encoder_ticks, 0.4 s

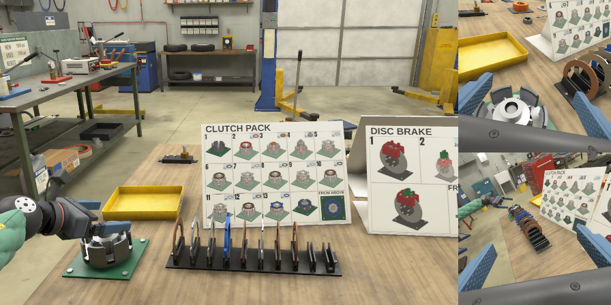R joints 61 57 -34 121 -76 47 -2, 701 -168 1122, 39 89 -22, 90 -42 -13, 110. L joints 64 85 -62 90 -42 42 -63, 810 655 931, 72 -57 -39, -65 -75 -10, 110. Torso joints 467. Base. Camera 61 390 1359, 94 -2 -35, -2 -100 -1
2740,2695,1661,3429,1183,2588,2020,110,2780,3010,1347,3072,1569,2521,1333,110,467,0,0,2048

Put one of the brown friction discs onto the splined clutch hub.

2739,2695,1660,3429,1182,2587,2020,110,2875,2982,1311,3193,1259,2593,1530,110,469,0,0,2048
